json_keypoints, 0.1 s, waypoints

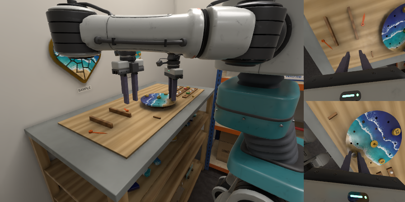R 426 -90 63, 0 0 -100, 87 -49 0, 23. L 460 180 122, 0 0 -100, -2 -100 0, 37. Base. Camera -15 566 334, 63 -69 -35, -75 -67 -2
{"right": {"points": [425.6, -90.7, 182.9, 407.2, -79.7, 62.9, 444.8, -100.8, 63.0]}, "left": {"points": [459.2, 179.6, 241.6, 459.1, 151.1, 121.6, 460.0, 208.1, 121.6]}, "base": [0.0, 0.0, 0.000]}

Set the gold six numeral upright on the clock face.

{"right": {"points": [425.8, -90.6, 183.9, 417.2, -85.3, 63.9, 434.8, -95.1, 63.9]}, "left": {"points": [458.8, 180.4, 241.6, 458.6, 151.9, 121.6, 459.3, 208.9, 121.6]}, "base": [0.0, -0.1, 0.000]}
